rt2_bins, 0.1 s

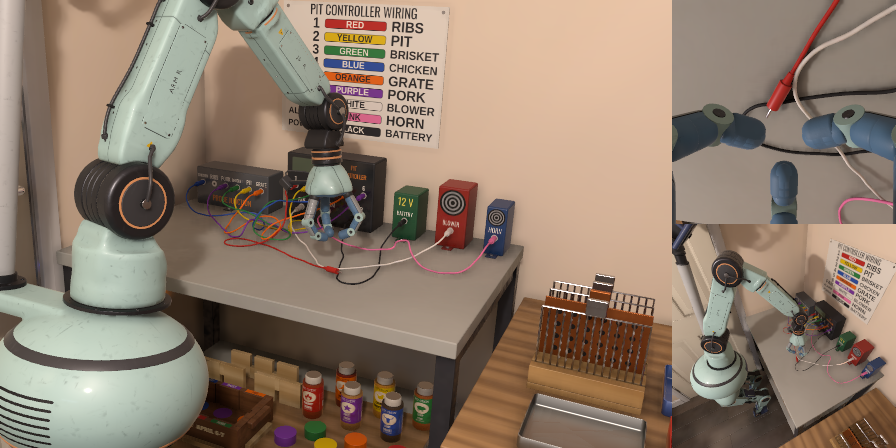R 351 -185 71, -6 -14 -99, 92 -39 0, 27, tips 0 -21 133, 18 11 133, -18 11 132. Base. Camera -884 -747 529, 87 39 -30, 42 -91 4

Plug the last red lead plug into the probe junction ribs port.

0 128 128 117 128 128 131 207 128 128 128 128 128 128 128 128 128 128 128 128
